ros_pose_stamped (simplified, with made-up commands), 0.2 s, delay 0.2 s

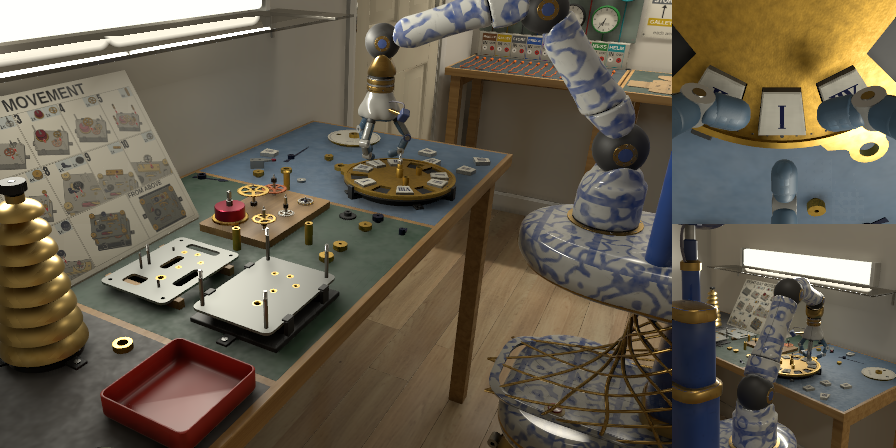R 541 187 828, 0 0 -100, 87 50 0, 45, tips 0 -31 132, 26 15 132, -27 16 132. Base. Camera -20 1407 1269, 43 -80 -41, -87 -48 2
pose: {position: {x: 0.5405, y: 0.1867, z: 0.8283}, orientation: {x: -0.502, y: -0.865, z: -0.001, w: 0.000}}
gripper: {position: 0.0454}
thumb: {thumb_x: 0.0000, thumb_y: -0.0308, thumb_z: 0.1324}
index: {index_x: 0.0261, index_y: 0.0153, index_z: 0.1324}
middle: {middle_x: -0.0267, middle_y: 0.0158, middle_z: 0.1321}
base: {forward: 0.0000, left: 0.0000, turn_left: 0.000}

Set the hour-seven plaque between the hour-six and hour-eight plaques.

pose: {position: {x: 0.5272, y: 0.1616, z: 0.8370}, orientation: {x: -0.666, y: -0.746, z: -0.010, w: 0.002}}
gripper: {position: 0.0433}
thumb: {thumb_x: 0.0000, thumb_y: -0.0316, thumb_z: 0.1324}
index: {index_x: 0.0241, index_y: 0.0143, index_z: 0.1324}
middle: {middle_x: -0.0257, middle_y: 0.0148, middle_z: 0.1321}
base: {forward: -0.0001, left: -0.0002, turn_left: 0.000}
